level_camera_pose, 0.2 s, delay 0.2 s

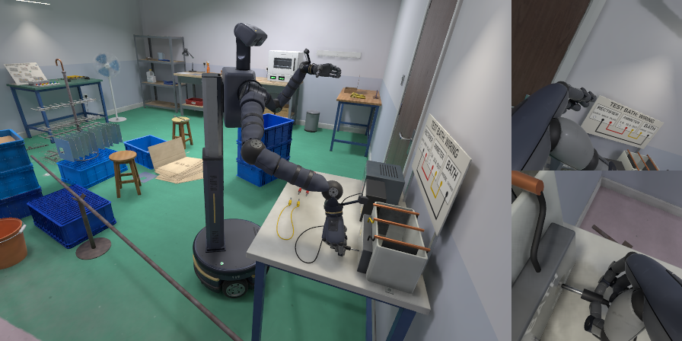R 348 664 735, 44 88 16, -36 34 -87, 2, tips 18 34 106, 18 57 108, 7 45 63, -10 42 56, -22 41 51. L 403 145 1536, -1 26 -96, -96 27 8, 96, tips 15 12 123, 21 -106 124, 4 -106 125, -13 -107 122, -28 -104 102. Base. Camera 699, 2 44 90, 100 -4 0
R587666434544588516464534413002t500500500i500500500m500500500r500500500l500500500 L601536634499526404404527508096t500500500i500500500m500500500r500500500l500500500 B500500500

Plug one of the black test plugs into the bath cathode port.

R590666433544588516464534413000t500507497i501493497m500500501
